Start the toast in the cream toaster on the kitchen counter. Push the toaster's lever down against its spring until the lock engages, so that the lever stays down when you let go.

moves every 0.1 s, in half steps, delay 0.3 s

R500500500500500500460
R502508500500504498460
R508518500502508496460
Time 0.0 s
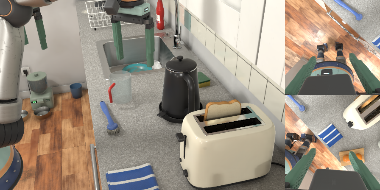C531 R489590432501600500584499446080e420553433 L405601496500600500583500445080e335557498

R514532499504514494460
R520544497506522492460
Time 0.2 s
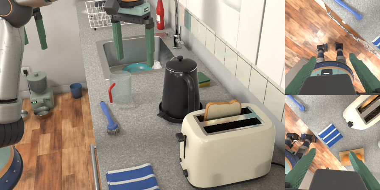C531 R489590432501600500584499445076e420553433 L405601496500600500583500445080e335557498

R524556499506526490460
R528562499506530490460
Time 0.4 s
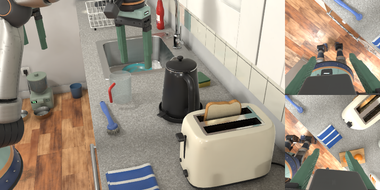C531 R490594432504600501580498441053e419553434 L405601496500600500583500445080e335557498

R530566497509532488465e502516534
R532566498509532488500e504516532
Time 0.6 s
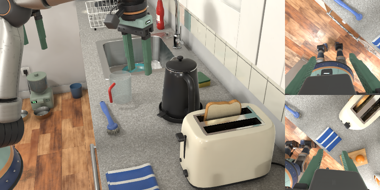C531 R493600432507600504574497433035e419553436 L405601496500600500583500445080e335557498

R532564500507532488500
R532564500507532488500
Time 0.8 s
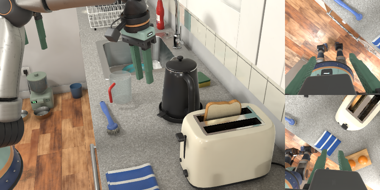C531 R496607432512599506565497424017e419555440 L405601496500600500583500445080e335557498

R532564498509532486500
R532564500509532486500e511514517
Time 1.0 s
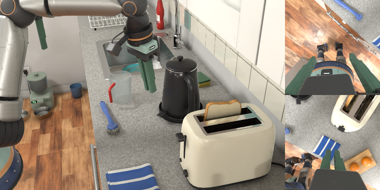C531 R500614432517598507556496417000e420557443 L405601496500600500583500445080e335557497

R534562500507530488500
R536562502509530488500
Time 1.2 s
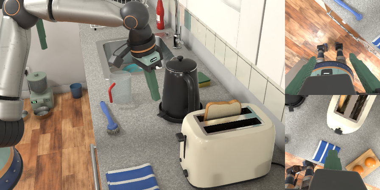C531 R503621432522597508545497411000e421558445 L405601496500600500583500445080e335557497

R534558502506526490500
R528550501504518494500
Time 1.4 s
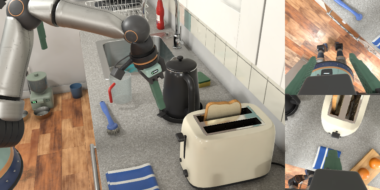C531 R507628432527596508535498406000e423560447 L405601496500600500583500445080e335557497

R522538503502510496500
R518528503
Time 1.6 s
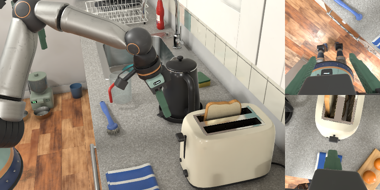C531 R510633432531595508527499404000e424561448 L405601496500600500583500445080e335557497

R510516502
R504506502
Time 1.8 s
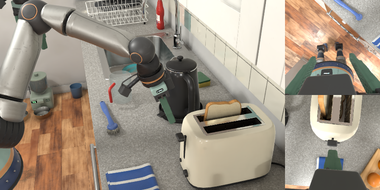C531 R513639432533594507521500402000e428564450 L405601496500600500583500445080e335557497

hold
R500500500
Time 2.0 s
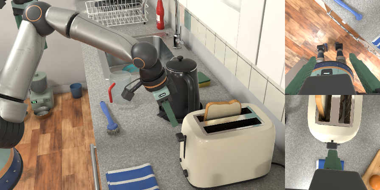C531 R515641433533594507520500402000e430565450 L405601496500600500583500445080e335557497

hold
R504508500e504498494
R508518502
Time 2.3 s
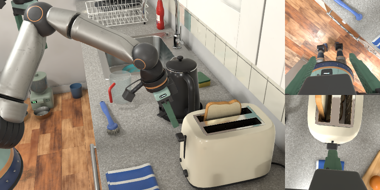C531 R515641433533594507520500402000e430565451 L405601496500600500583500445080e335557497

R512528505
R516536507
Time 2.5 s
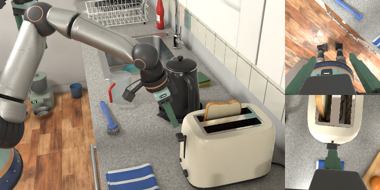C531 R515641433533594507520500402000e430565450 L405601496500600500583500445080e335557497

R514542505
R506546502
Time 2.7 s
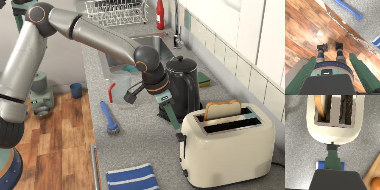C531 R516644433533594507521500402000e432566450 L405601496500600500583500445080e335557497

R500548500
R498548500e516508495
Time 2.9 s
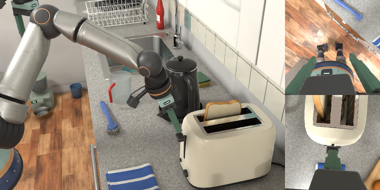C531 R518649434533594507521500402000e434568450 L405601496500600500583500445080e335557497

R500550500e518508495
R500550500e520512497
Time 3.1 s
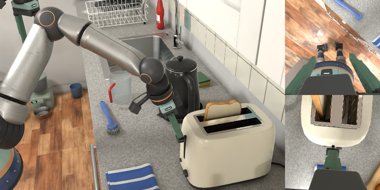C531 R518654434533594507521500402000e436569451 L405601496500600500583500445080e335557497

R500546500e518512497
R500540500
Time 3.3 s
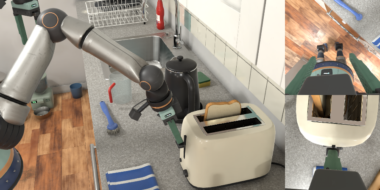C531 R518659434533594507521500402000e438570450 L405601496500600500583500445080e335557497

R500534500
R500526500
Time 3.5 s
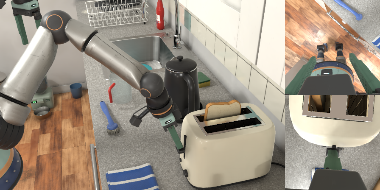C531 R518664434534594507521500402000e440572450 L405601496500600500583500445080e335557497

R500516500
R500510500
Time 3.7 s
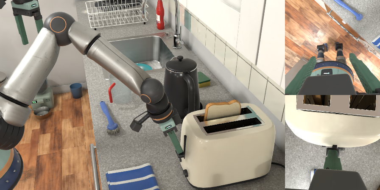C531 R518668434533594507520500402000e442573450 L405601496500600500583500445080e335558497

R500510500
hold
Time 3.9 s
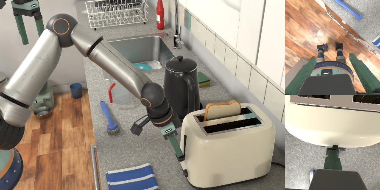C531 R518670434534594507521500402000e443573449 L405601496500600500583500445080e335558497

hold
hold
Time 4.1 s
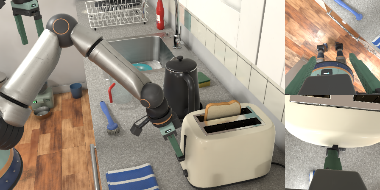C531 R518670434534594507521500402000e443573449 L404601496500600500583500445080e335557497

R492492498
R482472495500500502540
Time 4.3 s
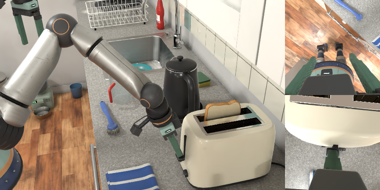C531 R518670434534594507521500402000e443573449 L404601496500600500583500445080e335558497

R468448494500500500540
R454432492500500500540
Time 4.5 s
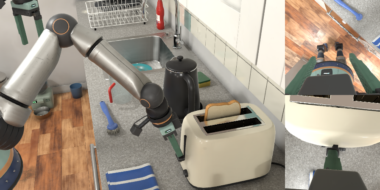C531 R518669434533594507521500402000e442573450 L405601496500600500583500445080e335558497

R443430487500500500540e430456499
R435432487500500500540e422458496
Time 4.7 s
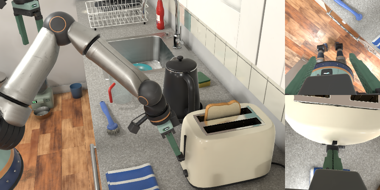C531 R514664433533594507521500402009e438570450 L405601496500600500583500445080e335558497

R435442487500500500540e426468500
R443454487500500502540e436478501
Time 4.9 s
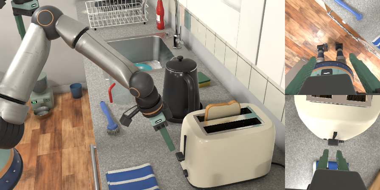C531 R508656432534594507521500402027e430565450 L405601496500600500583500445080e335558497

R456468490500500502535e452486500
R468478494e464492502
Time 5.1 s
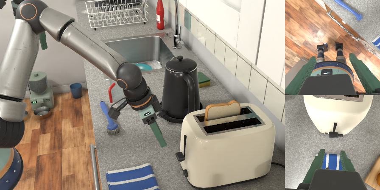C531 R501650431534594507521500402045e422561450 L405601496500600500583500445080e335558497

R482488497e482496503
Re496498502
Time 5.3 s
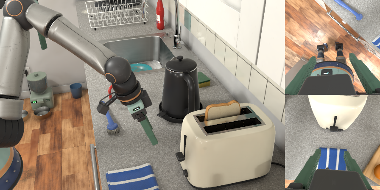C531 R496646429534594507520500402063e416560450 L405601496500600500583500445080e335558497

hold
hold
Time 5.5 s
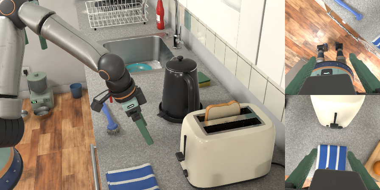C531 R494644429534594507520500402080e414559450 L405601496500600500583500445080e335557497

hold
hold
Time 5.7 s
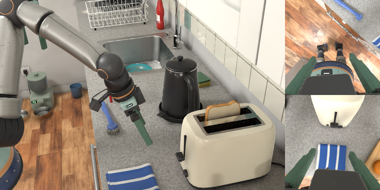C531 R494644429533594507520500402080e414559450 L405601496500600500583500445080e335557498

hold
hold
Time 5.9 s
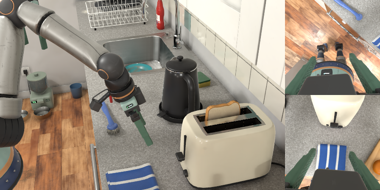C531 R494644429533594507521500402080e414559450 L405601496500600500583500445080e335557498

hold
hold
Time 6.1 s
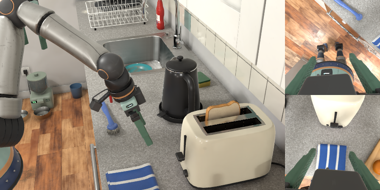C531 R494644429533594507521500402080e414559450 L405601496500600500583500445080e335557498

hold
hold
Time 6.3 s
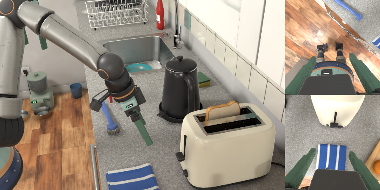C531 R494644429533594507521500402080e414559450 L405601496500600500583500445080e335557498

hold
hold
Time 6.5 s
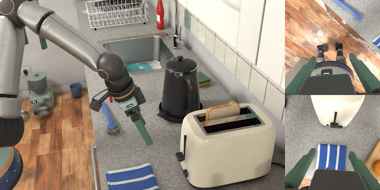C531 R494644429533594507521500402080e414559450 L405601496500600500583500445080e335557498

hold
hold
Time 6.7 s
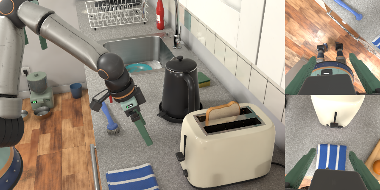C531 R494644429533594507521500402080e414559450 L405601496500600500583500445080e335557498

hold
hold
